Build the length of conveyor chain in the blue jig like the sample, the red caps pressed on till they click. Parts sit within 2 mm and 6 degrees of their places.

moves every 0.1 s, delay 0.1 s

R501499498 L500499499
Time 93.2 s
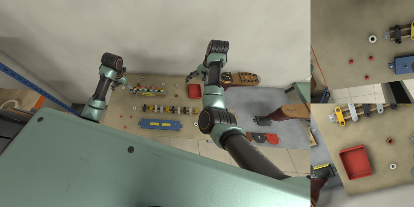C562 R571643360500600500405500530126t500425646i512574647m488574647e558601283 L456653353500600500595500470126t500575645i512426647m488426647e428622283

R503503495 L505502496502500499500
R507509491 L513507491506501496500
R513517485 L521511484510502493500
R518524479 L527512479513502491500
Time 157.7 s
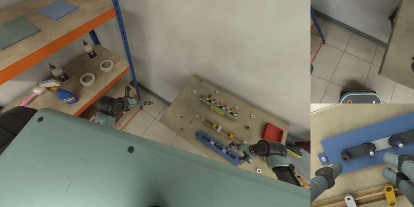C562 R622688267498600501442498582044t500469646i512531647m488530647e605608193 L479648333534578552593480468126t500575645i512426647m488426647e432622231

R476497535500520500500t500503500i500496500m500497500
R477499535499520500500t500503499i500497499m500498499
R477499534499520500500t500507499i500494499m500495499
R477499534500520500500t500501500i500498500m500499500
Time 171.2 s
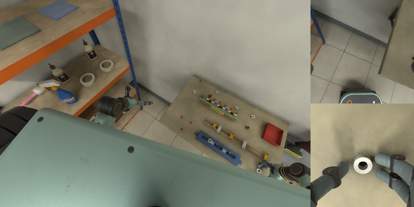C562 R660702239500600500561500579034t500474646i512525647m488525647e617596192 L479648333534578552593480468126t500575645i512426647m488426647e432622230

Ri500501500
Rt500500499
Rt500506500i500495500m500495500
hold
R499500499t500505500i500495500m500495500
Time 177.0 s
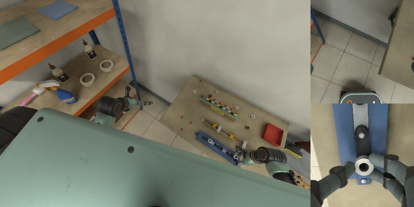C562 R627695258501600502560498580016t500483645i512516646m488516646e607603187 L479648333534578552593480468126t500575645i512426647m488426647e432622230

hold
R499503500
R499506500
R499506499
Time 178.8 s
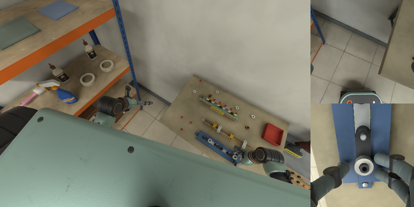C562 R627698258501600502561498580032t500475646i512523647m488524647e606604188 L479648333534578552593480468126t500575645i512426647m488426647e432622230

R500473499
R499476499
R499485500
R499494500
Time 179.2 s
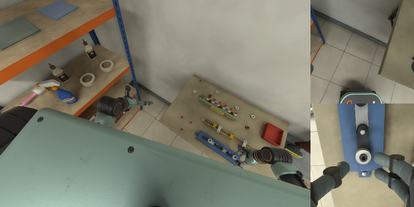C562 R627688258501600502560498580032t500475646i512523647m488524647e613596186 L479648333534578552593480468126t500575645i512426647m488426647e432622230

hold
hold
B501499500
B508496500
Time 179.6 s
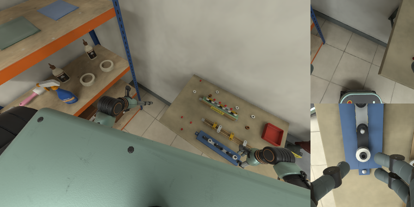C562 R627687258501600502560498580032t500475646i512523647m488524647e614596186 L479648333534578552593480468126t500575645i512426647m488426647e432622230

B520491500
B535485500
B546480500
B554476500
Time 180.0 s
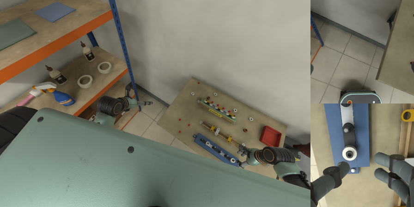C562 R628687259501600502560497580032t500475646i512523647m488524647e615596188 L480648334535578553593480468126t500575645i512426647m488426647e434623233

B556475500
B554476500
B547479500
B537484500
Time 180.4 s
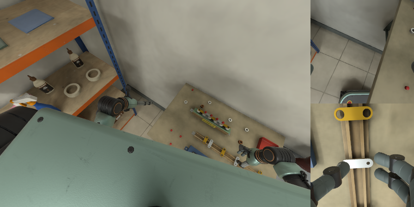C562 R626688257500600501560499580032t500475646i512523647m488524647e612596184 L479648332534578552593480469126t500575645i512426647m488426647e431622229

B522490500
hold
R496496497501500500500
hold
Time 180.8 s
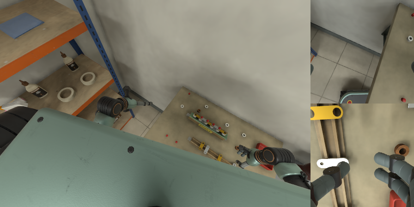C562 R626687257500600502561499580032t500475646i512523647m488524647e613595184 L479648332534578552593480469126t500575645i512426647m488426647e430622229

hold
hold
hold
hold
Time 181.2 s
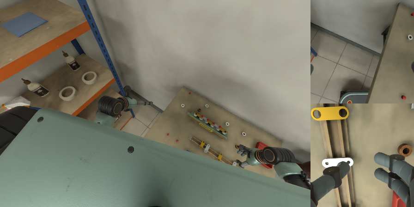C562 R627687258500600502561498580032t500475646i512523647m488524647e614595186 L479648333534578552593480468126t500575645i512426647m488426647e432622231

hold
hold
hold
R500493510i500501500m500501500
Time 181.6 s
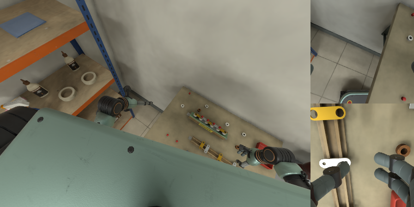C562 R627687258500600502561498580032t500475646i512523647m488524647e614595186 L479648333534578552593480468126t500575645i512426647m488426647e432622231

R502486523t500499500
R504480538
R505478547499500500500i500501500
R506483554
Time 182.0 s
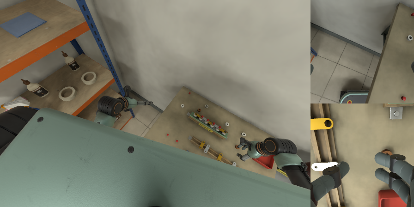C562 R629681271500600502561499580033t500474646i512524647m488525647e612603195 L479648333534578552593480468126t500575645i512426647m488426647e432622230

R506491557
R505496558
R505499557
R506501556499500499500
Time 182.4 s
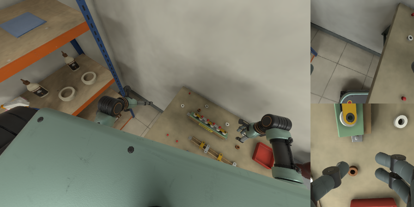C562 R632679294500600501561499580034t500474646i512525647m488525647e604616219 L479648333534578552593480469126t500575645i512426647m488426647e433622230

R506506555
R503517541
R501529524
R500532508
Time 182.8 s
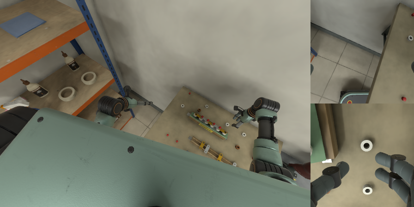C562 R634684310500600499561501580034t500474646i512525647m488525647e599617238 L479648333534578552593480469126t500575645i512426647m488426647e432622229

R501527501
R500521498
R500516499
R500509500
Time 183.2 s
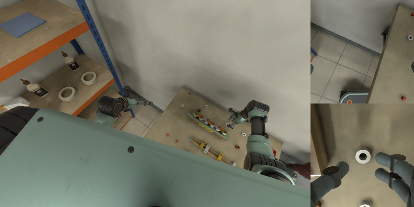C562 R634695312500600500561500580034t500474646i512525647m488525647e596617245 L479648333534578552593480468126t500575645i512426647m488426647e432622230

hold
R499499499
hold
R499500498
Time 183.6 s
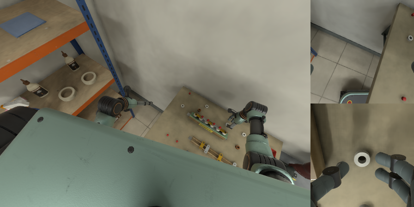C562 R634696312500600500561500580034t500474646i512525647m488525647e596617245 L479648333534578552593480468126t500575645i512426647m488426647e432622230

R499506498
R498513499
R498515499
R499512500500501500500
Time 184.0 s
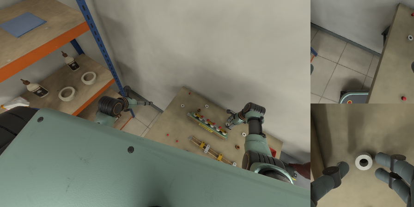C562 R634701312500600500561500580034t500474646i512525647m488525647e595616247 L479648333534578552593480468126t500575645i512426647m488426647e432622230

R500506499
hold
hold
Rt500506500i500495500m500495500
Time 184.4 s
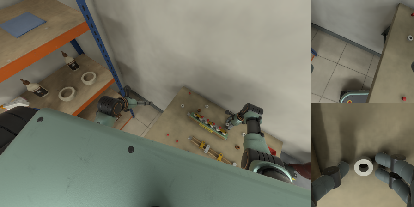C562 R634703312500600500561500579033t500474646i512525647m488525647e595616248 L479648333534578552593480468126t500575645i512426647m488426647e432622230

hold
Rt500506500i500495500m500494500
Rt500506500i500495500m500494500
Rt500506500i500495500m500494500
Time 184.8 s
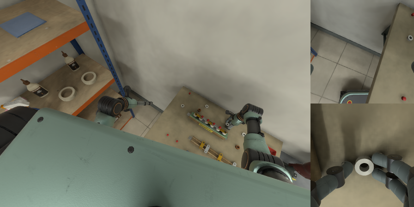C562 R634703312500600500561500579023t500480646i512520647m488519647e595616248 L479648333534578552593480468126t500575645i512426647m488426647e432622230

Rt500506500i500495500m500494500
Rt500501500i500494500m500499500
Rt500504498i500497499m500497499
Rt500508497i500496498m500495498
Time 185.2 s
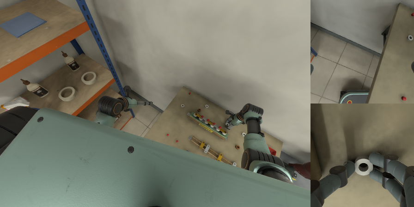C562 R634702312500600500561500579017t500482646i512516647m488516647e595616248 L479648333534578552593480468126t500575645i512426647m488426647e432622230

hold
Rt500509497i500495498m500494498
hold
hold
R499490500
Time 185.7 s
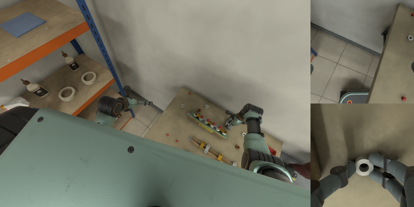C562 R634703312500600500561500579015t500484646i512517647m488516647e595616248 L479648333534578552593480468126t500575645i512426647m488426647e432622230

R499478500
R500465499
R500459499
R499456499
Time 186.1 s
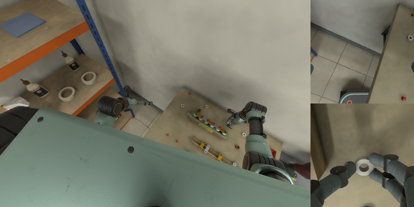C562 R634693312501600500561500579015t500484646i512517647m488516647e596617243 L479648333534578552593480468126t500575645i512426647m488426647e432622230

R499457499
R499463499
R500474499
R500485500
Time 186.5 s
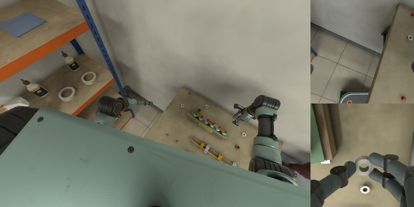C562 R634677312501600500561499579015t500484646i512517647m488516647e599616240 L479648333534578552593480468126t500575645i512426647m488426647e432622230

hold
hold
hold
B499503497
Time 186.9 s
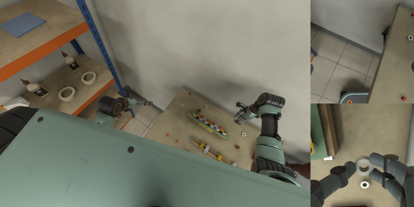C562 R634675312500600500561500579015t500484646i512517647m488516647e600616240 L479648333534578552593480468126t500575645i512426647m488426647e432622230

B494511488
B487524474
B480537461
B475548451
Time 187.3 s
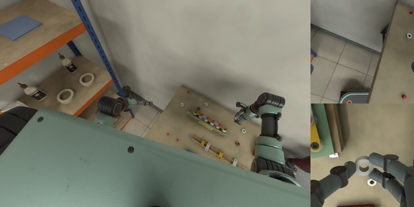C562 R632676311500600500561501579015t500484646i512517647m488516647e596616239 L478648332534578552593481469126t500575645i512426647m488426647e428622229

B472554445
B471558440
B471558440
B473554444
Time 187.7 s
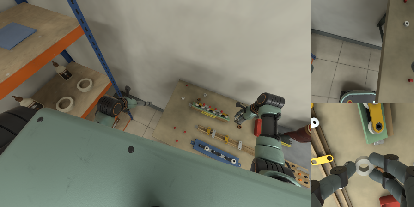C562 R634674313501600500561500579015t500484646i512517647m488516647e601616241 L480648333535578552593480468126t500575645i512426647m488426647e433622231

B477546451
B483535462
B487524473
B494511488
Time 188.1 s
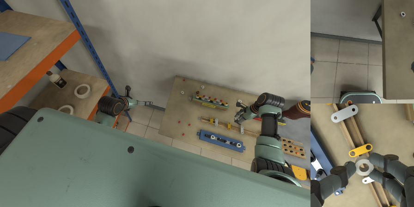C562 R635674312501600500561499579015t500484646i512517647m488516647e602616240 L480648333535578552593480468126t500575645i512426647m488426647e434622230

hold
hold
hold
hold
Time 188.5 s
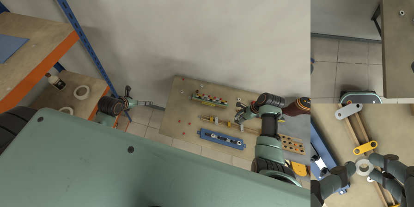C562 R634675312500600500561500579015t500484646i512517647m488516647e599616240 L479648333534578552593480469126t500575645i512426647m488426647e431622230

hold
hold
hold
hold
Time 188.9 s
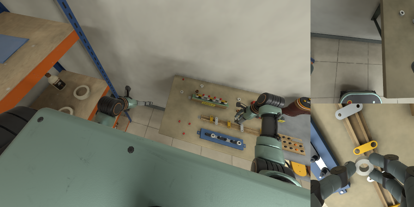C562 R634675312501600500561500579015t500484646i512517647m488516647e601616240 L480648333535578552593480468126t500575645i512426647m488426647e433622230

hold
hold
R489500494500497500500
R476502487500494500500
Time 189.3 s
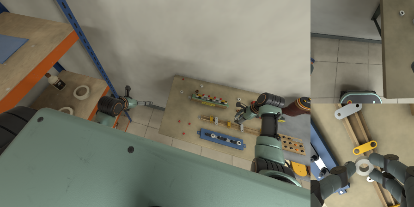C562 R633675311500600500560500580015t500484646i512517647m488516647e599616239 L479648333534578552593480468126t500575645i512426647m488426647e432622230

R462506480500491499500
R455509477501490499500t500507497m500493497
R451514475501488500500
R450518475500487500500
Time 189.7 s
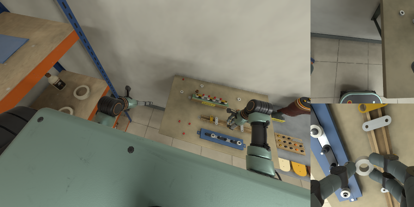C562 R616679303501600501548499588015t500484646i512516647m488515647e590623228 L479648333534578552593480468126t500575645i512426647m488426647e432622230

R452520477500488500500t500506498m500494498
R456520479500489500500t500505499i500496499m500495499
R465518482500491500500
R475513487500493500500
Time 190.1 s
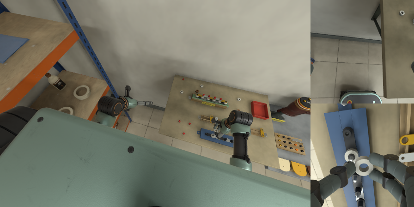C562 R598687295501600501534499594016t500483646i512516647m488516647e575627218 L479648333534578552593480469126t500575645i512426647m488426647e433622230

R488506494t500506498m500495498
R496502497
R500500499
R500500499500500500500
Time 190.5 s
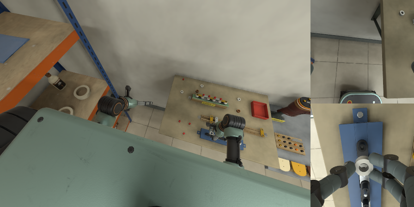C562 R595689294501600501531498595015t500483646i512516647m488515647e571628217 L479648333535578552593480468126t500575645i512426647m488426647e433622230

hold
R495500499504499499500
R491501499507499498500
R488501498509500498500
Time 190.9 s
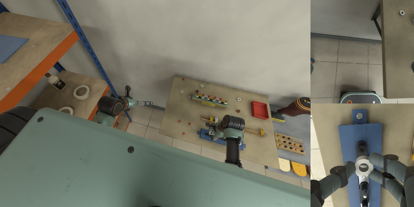C562 R594690293502600504530495595015t500483646i512516647m488516647e570628216 L479648333534578552593480468126t500575645i512426647m488426647e432622230

R489501499508500498500
R493502499506500499500
R498505500
R500508499
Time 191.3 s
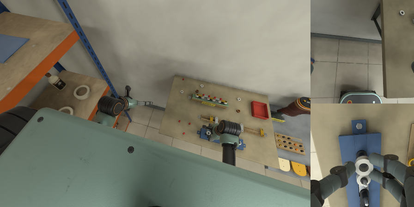C562 R591691294504599514530485594015t500483646i512516647m488516647e566628210 L480648333535578552593480468126t500575645i512426647m488426647e433622230

R501509500
R500507499
R500504500
R500502501499500500500
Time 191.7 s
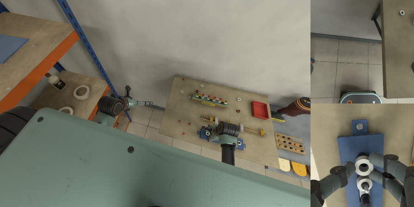C562 R591694294504599514530485594015t500483646i512516647m488516647e565628210 L479648333534578552593480468126t500575645i512426647m488426647e433622230

R500501502497500500500
R501502503492500502500
R501502503488500504500
R501501502490500503500
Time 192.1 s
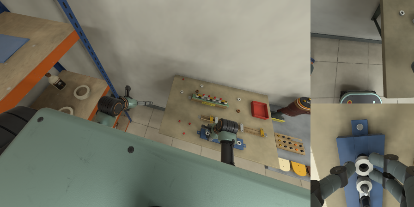C562 R591695295502600506530493595015t500483646i512516647m488515647e566628214 L479648333535578552593480468126t500575645i512426647m488426647e433622230

hold
Rt500507498
Rt500507497m500495498
Rt500508497i500496498m500494498
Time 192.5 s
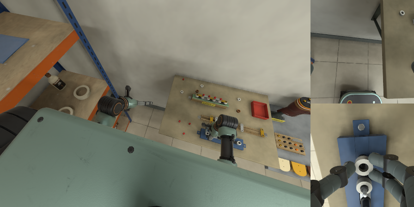C562 R591695295501600500530500595015t500483646i512516647m488515647e567628220 L479648333535578552593480468126t500575645i512426647m488426647e433622230

R500503499i500495498
R500506499
R500506499
R500504499t500506498i500496499m500495499
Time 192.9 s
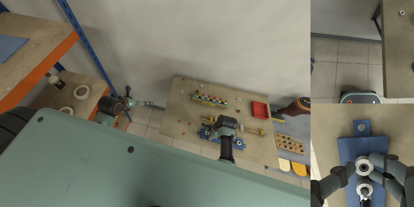C562 R591697295501600500530500595015t500484646i512516646m488515647e567628220 L479648333535578552593480468126t500575645i512426647m488426647e433622230

Rt500502500i500499500m500498500
Rt500499500i500501500m500501500
Rt500498500i500502500m500502500
Rt500497500i500503500m500504500
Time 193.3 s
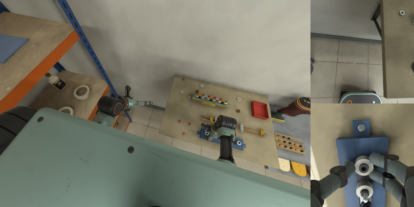C562 R591698295501600500530500595018t500482646i512518647m488517647e567628220 L479648333535578552593480468126t500575645i512426647m488426647e433622230

Rt500496500i500504500m500505500
Rt500493500i500507500m500506500
Ri500504500
Rt500497499i500503500
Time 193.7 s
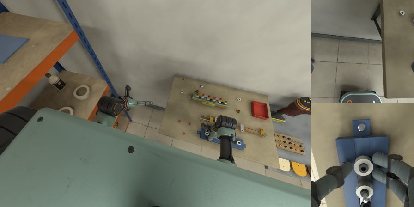C562 R591698295501600500530500595028t500477646i512522647m488522647e567628220 L479648333534578552593480468126t500575645i512426647m488426647e433622230

hold
hold
hold
R499487499
R499474499
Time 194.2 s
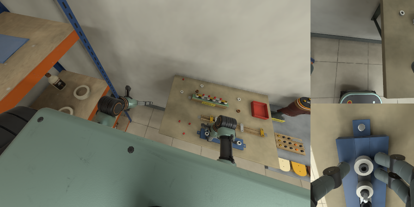C562 R591696295501600500530500595031t500475645i512524647m488524647e567628219 L479648333534578552593480468126t500575645i512426647m488426647e433622230

R500462500
R500457499
R500459499
R500469499
